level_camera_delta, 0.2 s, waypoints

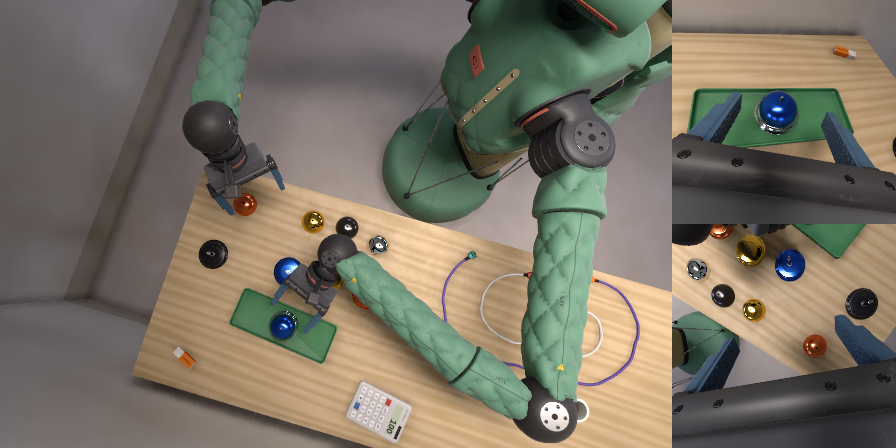R -165 799 179, 19 91 -36, -89 0 -46, 110. L -96 942 -80, -53 53 -66, -78 0 62, 92. Camera 1037, 1 99 15, 100 -1 0

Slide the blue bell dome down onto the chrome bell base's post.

R500501500502500500500 L516469520500499499518
